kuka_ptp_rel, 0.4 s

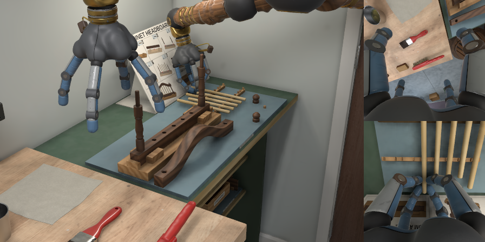R joints -8 74 101 59 90 87 103, 706 -482 39, -27 10 -96, 87 44 -21, 20, tips 0 -20 179, 19 0 178, 1 19 179, -19 0 179. L joints 54 102 -95 88 -78 85 -57, 746 382 350, 0 0 -100, 0 -100 0, 195, tips 0 110 179, 110 0 179, 0 -110 179, -110 0 179. Torso joints 454. Base. Camera 399 1294 777, 18 -88 -44, -98 -20 -1

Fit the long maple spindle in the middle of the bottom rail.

R: PTP_REL {A1 -3.54, A2 3.57, A3 -0.99, A4 8.29, A5 -1.63, A6 2.86, A7 -4.34}
R: GRIP(16.7)
R: SET_middle({middle_x -0.5, middle_y 1.0, middle_z -0.6})
